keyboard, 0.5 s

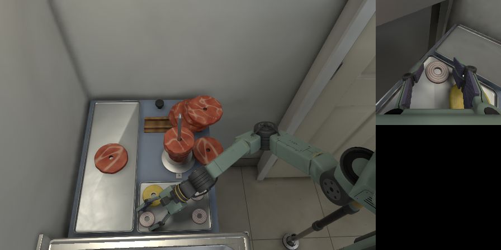R -97 1060 292, -74 57 -36, -53 -15 84, 66. Base. Camera 1089, 4 84 54, 100 -4 0

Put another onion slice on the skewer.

> x17
